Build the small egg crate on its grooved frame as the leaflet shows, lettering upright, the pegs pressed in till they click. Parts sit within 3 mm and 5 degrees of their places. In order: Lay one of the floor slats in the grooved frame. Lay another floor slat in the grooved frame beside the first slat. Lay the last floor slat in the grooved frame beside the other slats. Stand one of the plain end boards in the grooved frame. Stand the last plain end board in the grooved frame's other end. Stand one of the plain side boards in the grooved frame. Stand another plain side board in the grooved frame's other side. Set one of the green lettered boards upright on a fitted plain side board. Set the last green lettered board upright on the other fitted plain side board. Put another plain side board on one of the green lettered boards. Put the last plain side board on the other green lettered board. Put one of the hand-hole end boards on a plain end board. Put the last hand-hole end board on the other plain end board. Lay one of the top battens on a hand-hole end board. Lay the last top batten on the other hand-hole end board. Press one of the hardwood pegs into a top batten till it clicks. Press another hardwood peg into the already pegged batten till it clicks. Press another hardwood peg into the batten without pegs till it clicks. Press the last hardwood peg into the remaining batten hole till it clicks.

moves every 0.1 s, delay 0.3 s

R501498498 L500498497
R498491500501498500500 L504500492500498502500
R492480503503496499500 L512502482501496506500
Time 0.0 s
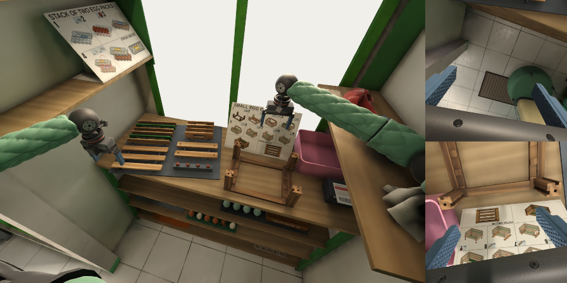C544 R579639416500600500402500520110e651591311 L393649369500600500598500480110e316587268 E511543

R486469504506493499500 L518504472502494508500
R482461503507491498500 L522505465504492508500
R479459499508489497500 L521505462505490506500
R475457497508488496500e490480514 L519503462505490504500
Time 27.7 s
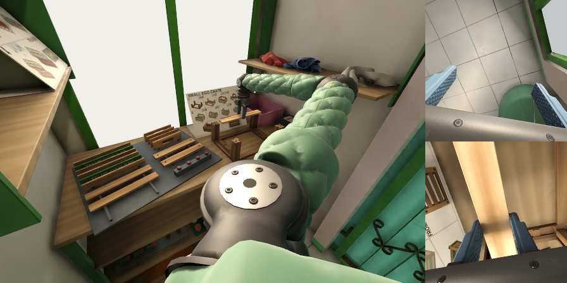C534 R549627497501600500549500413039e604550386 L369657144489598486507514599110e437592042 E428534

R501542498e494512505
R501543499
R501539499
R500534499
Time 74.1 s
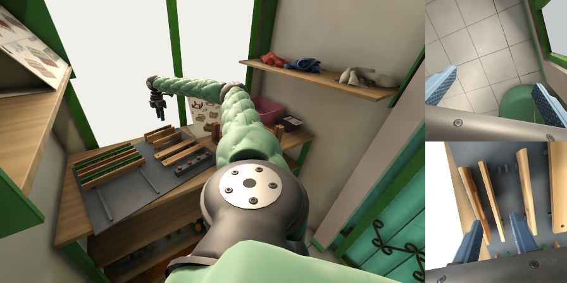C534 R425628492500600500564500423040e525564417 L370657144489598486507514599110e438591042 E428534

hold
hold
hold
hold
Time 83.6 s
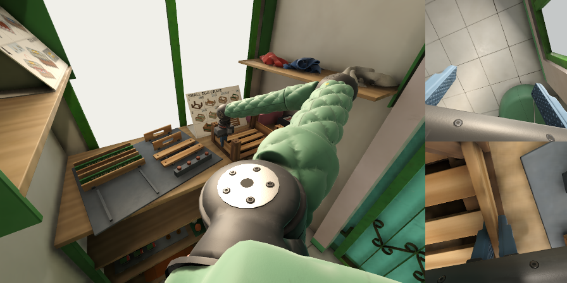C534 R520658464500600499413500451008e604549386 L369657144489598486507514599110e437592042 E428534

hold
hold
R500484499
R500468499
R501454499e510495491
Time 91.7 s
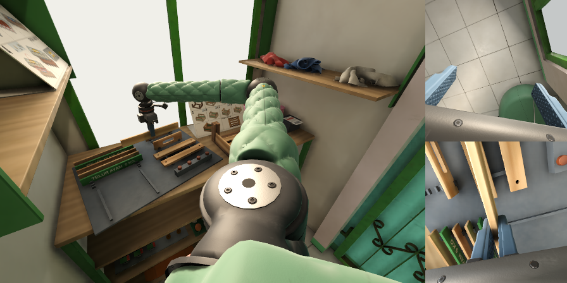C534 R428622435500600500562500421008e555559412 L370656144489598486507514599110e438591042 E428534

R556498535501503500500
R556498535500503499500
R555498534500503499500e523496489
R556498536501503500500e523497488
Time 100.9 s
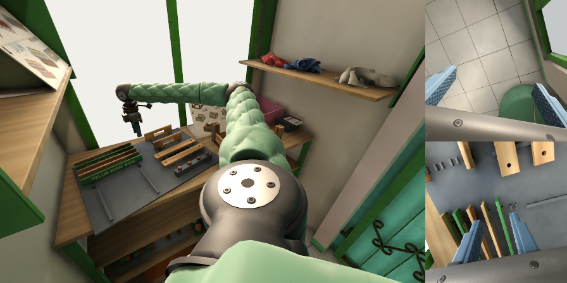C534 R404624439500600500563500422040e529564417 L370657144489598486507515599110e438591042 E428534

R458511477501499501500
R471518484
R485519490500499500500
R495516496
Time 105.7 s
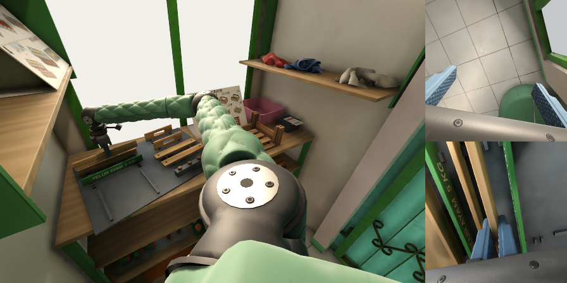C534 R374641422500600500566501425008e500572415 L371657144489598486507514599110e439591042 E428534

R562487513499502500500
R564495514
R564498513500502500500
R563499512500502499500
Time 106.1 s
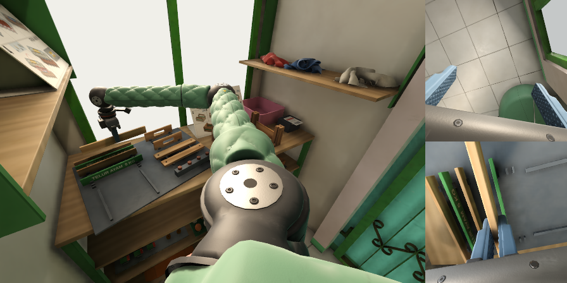C534 R391623426500600501565501424008e518565417 L371657144489598487507514599110e438591042 E428534

R565498513500502499500
R564498513500502500500
R564498513500503500500
R565498513
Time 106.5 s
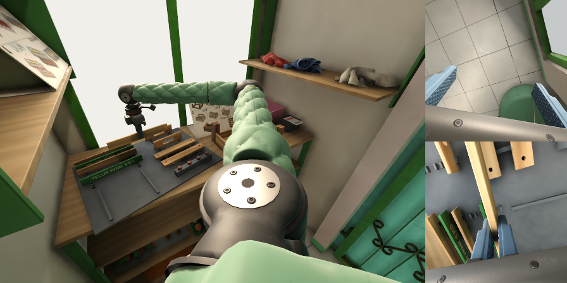C534 R415622431499600501563501422008e544561415 L370657144489598486507514599110e438591042 E428534

R563498512500502500500e549491481
R564498512500503500500e546493479
R564498513500503500500e545492477
R565499513
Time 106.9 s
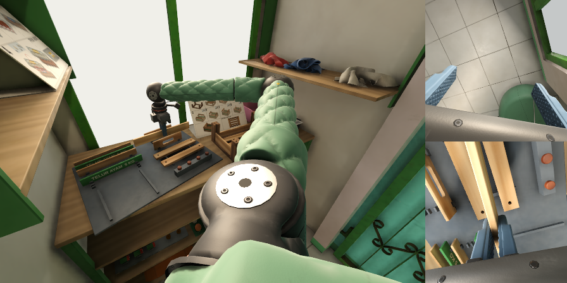C534 R442622437500600501560501420008e568555408 L370657144489598486507514599110e438591042 E428534

R565498513500502500500
R566498513500503499500
R563498512500503499500e534493474
R564498513500502500500e534495472
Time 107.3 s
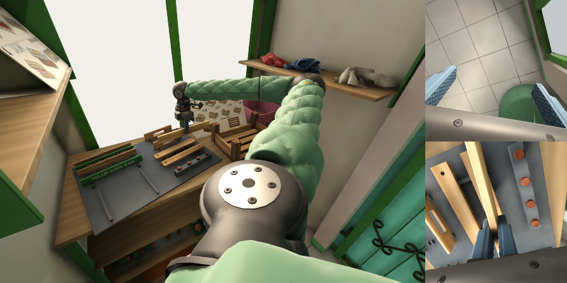C534 R473623444499600501557501418008e589551397 L370657144489598486507514599110e437592042 E428534

R563497513500502500500e533494471
R565498513500502500500e529493472
R565498513500502500500e527493472
R564498513500502500500e525496473
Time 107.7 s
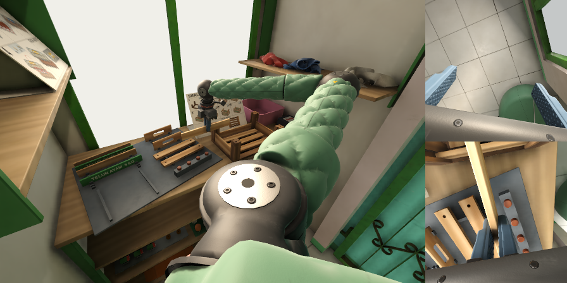C534 R500622450500600500554500416008e606547384 L369657145489598486507514599110e437592043 E428534

R564498513500503499500e523497474
R560499512e519496477
R556499511501501500500e516498480
R550500509501501500500e514500482
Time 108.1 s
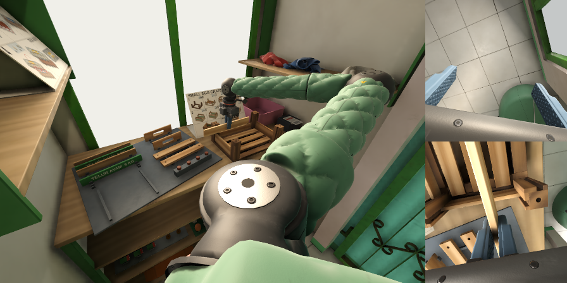C534 R528622456500600500551500414008e618544371 L369657145489598486507514599110e437592043 E428534

R540502507500501500500
R526504505500501500500
R516505503
R508503500
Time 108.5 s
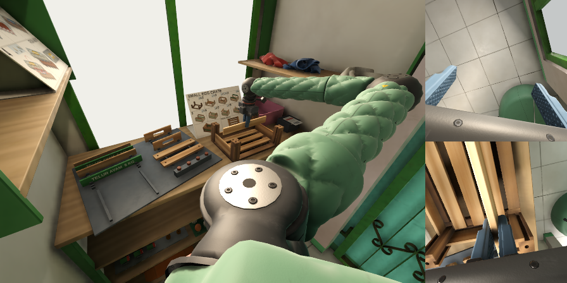C534 R550623461500600500550500413008e626544362 L369657145489598486507514599110e436593043 E428534

hold
hold
R500498499
hold
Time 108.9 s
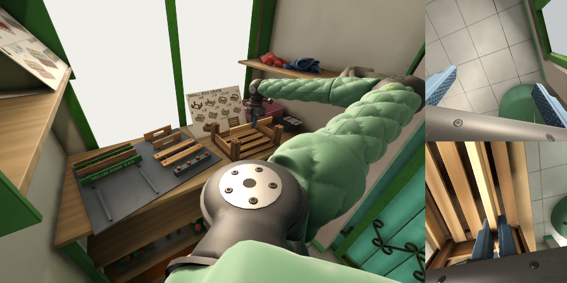C534 R560625463500600500549500413008e627544360 L369657145489598486507514599110e436593043 E428534

hold
hold
R500498498
hold
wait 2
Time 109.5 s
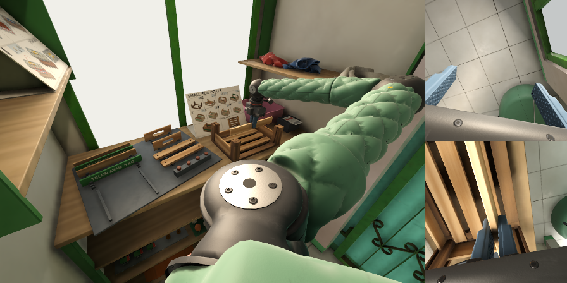C534 R560625463500600500549500413008e627544360 L369657145489598486507514599110e436593043 E428534

R511498495501500499500
R522499491501500498500
R526500490
R522502491501500499500e508501488
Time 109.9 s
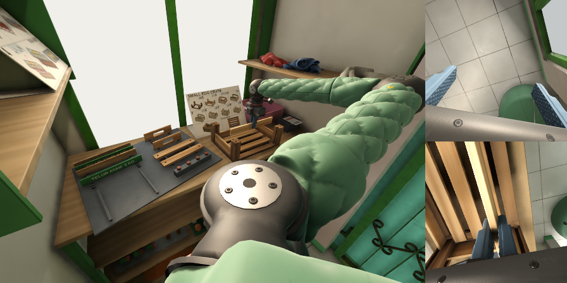C534 R560625463500600500549500413008e627544360 L369657145489598486507514599110e436593043 E428534

R515505494e506502491
R507507497e503503496
R503507499500500499500
R501506499
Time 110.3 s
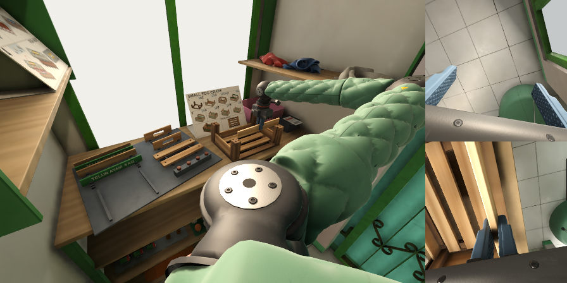C534 R570627459502600502549501413008e631543354 L369657145489598486507514599110e436593043 E428534

R500504498
R499502498
R499502498500500501500
R499503498
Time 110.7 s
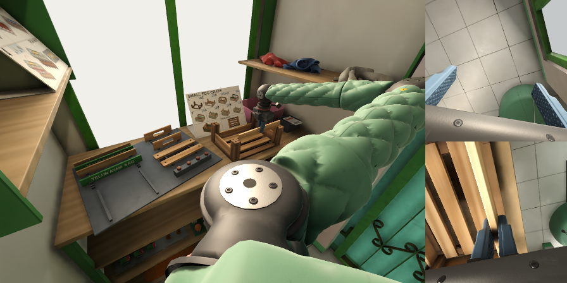C534 R571630459503600502549500413008e631544353 L369657145489598486507514599110e436593043 E428534

R499502499500500501500
R499501499499500502500
hold
hold
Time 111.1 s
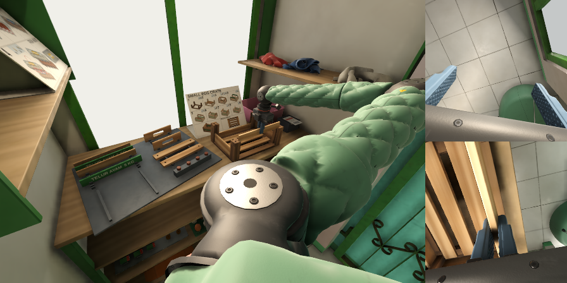C534 R570632459501600501549500413008e631545353 L369657145489598486507514599110e436593043 E428534

hold
R500510499
R500522499
R499531499e498513505
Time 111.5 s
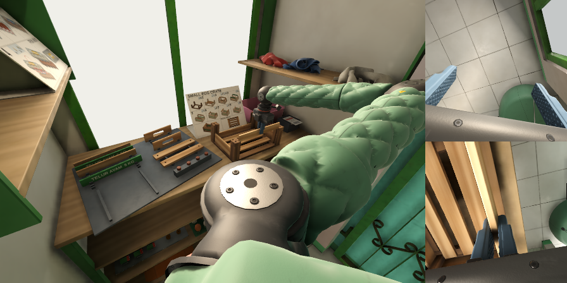C534 R570633459500600500549500413008e631545353 L369657145489598486507514599110e436593043 E428534

R499535499
R499536499
R500534499
R500528499
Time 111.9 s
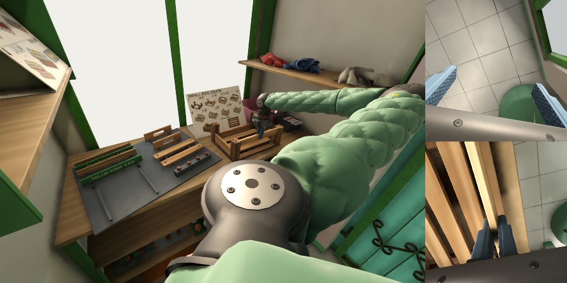C534 R571643459500600500549500413008e631548355 L369657145489598486507514599110e436593043 E428534

R500521499e498512504
R500513499e499509502
R500508499500500501514
R500503499
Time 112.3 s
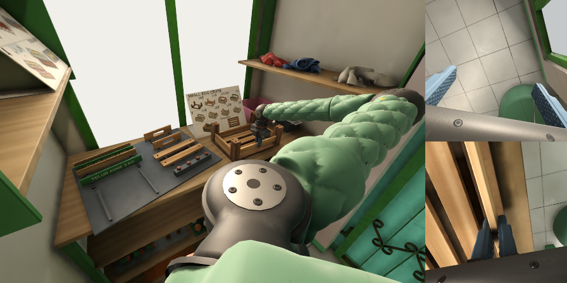C534 R571657459500600500549500413008e629552358 L369657145489598486507514599110e436593043 E428534

hold
hold
hold
hold
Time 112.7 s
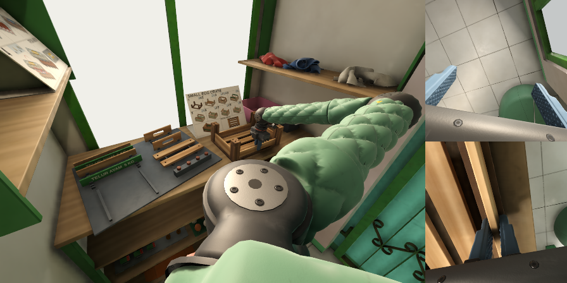C534 R570661459499600500549500413012e628555359 L369657145489598486507514599110e436593043 E428534

hold
R501498498
R502498498
hold
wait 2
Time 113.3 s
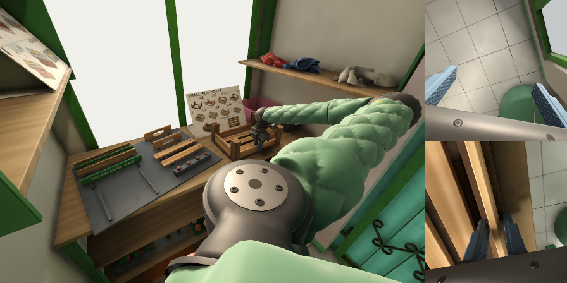C534 R570661459499600500549500413022e629555359 L369657145489598486507514599110e436593043 E428534

R500484499
R500468499
R501454498e506486490
R500446498e506484489
R498441498e505483490
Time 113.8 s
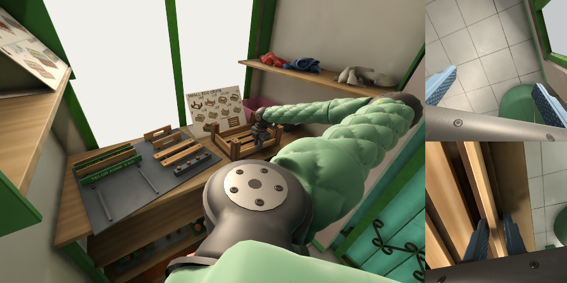C534 R571659458499600500549500413022e629554358 L369657145489598486507514599110e436593043 E428534

R492442497500500500518e502483494
R472456493500499500500e497486502
R452473489e492492511
R440486486500498500500e487496519
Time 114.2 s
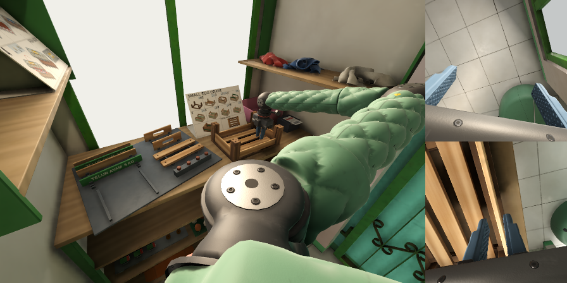C534 R570637458499600500548501413022e631547354 L369657145489598486507514599110e436593043 E428534

R438494485e484499523
R437498484500498500500e481501526
R438499484500498500500e480504527
R438498484500498500500e477504529
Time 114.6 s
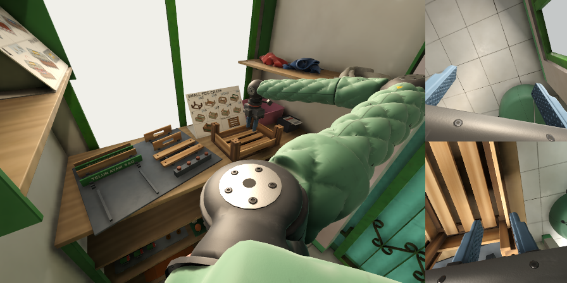C534 R553624455500600501550501413040e629543357 L369657145489598486507514599110e436593043 E428534

R440498485500498501500e474503530
R439498484499498501500e472505531
R440498484500498500500e469506532
R440499485500498500500e466508533
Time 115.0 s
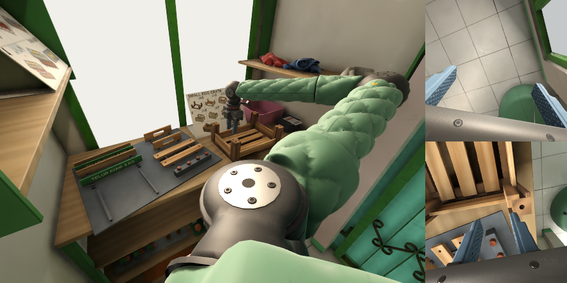C534 R526623448500600501552500415040e620544369 L369657145489598486507515599110e436593043 E428534

R439498485500497501500e465509532
R438498484500497501500e462510532
R438498483500498500500e457511533
R439498485500498500500e454511532
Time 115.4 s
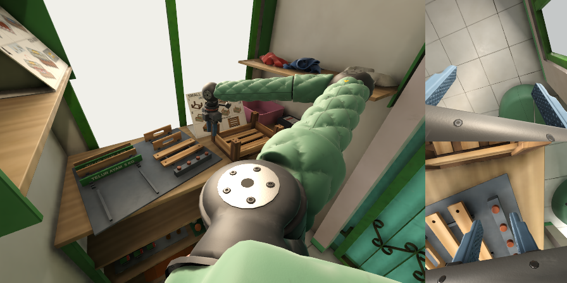C534 R499624442500600500555500416040e608546382 L369657145489598486507514599110e437592043 E428534

R439498485500498500500e454513530
R440498485500498500500
R438498484500497501500
R439499484500497501500
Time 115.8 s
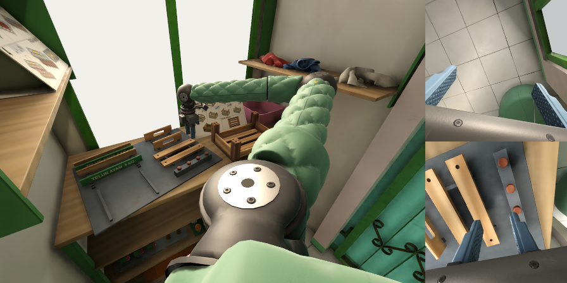C534 R472624436500600500558500418040e590550396 L369657145489598486507515599110e437592043 E428534

R439498484
R440498484500498500500
R439498484501498500500
R439498484501498500500
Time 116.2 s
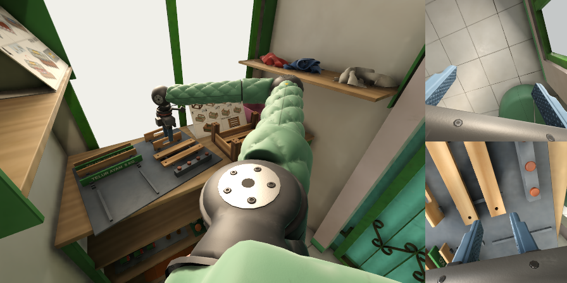C534 R449624431500600500560500420040e569556407 L370657144489598486507515599110e437592042 E428534

R439498485500498500500
R439497485500498501500
R440498484500498501500e437510505
R441501484501498501500e437509502
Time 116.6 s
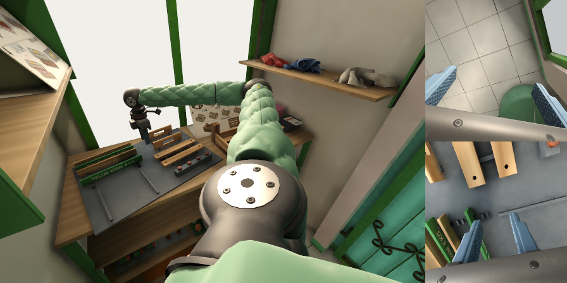C534 R419624424501600500563500422040e545561415 L370657144489598486507515599110e438592042 E428534

R446505486e440509499
R458513489500499500500e452510497
R470518492e463508497
R484519496e478507498
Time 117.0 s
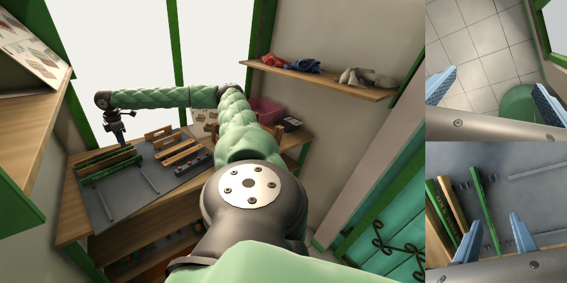C534 R396624419500600499565499424040e520566417 L370658144489598486507515599110e438592042 E428534

R494515498e487509498
R500507499
hold
R501500500
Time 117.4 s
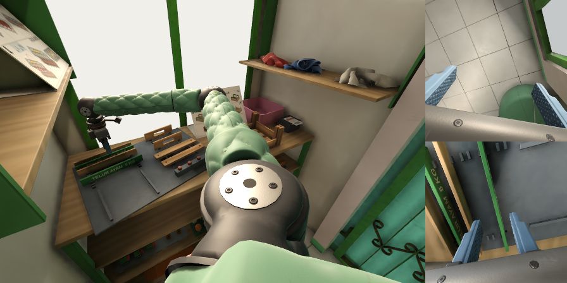C534 R380631415501600500566499425040e506568416 L371657144489598486507514599110e439591042 E428534

hold
hold
hold
hold
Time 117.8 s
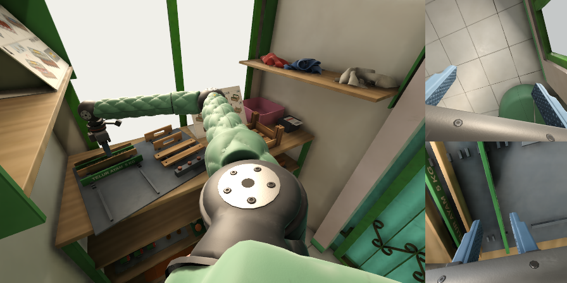C534 R378634414500600500566500425040e505570416 L371657144489598486507514599110e438591042 E428534

hold
R501499500
hold
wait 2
R501512500501500500483
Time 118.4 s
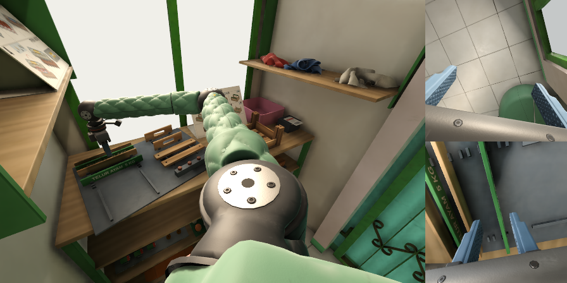C534 R378634415500600500566500425040e505570416 L371657144489598486507514599110e438591042 E428534

R501526500
R500535499
R500537499
R500536499e491510498
R501531499
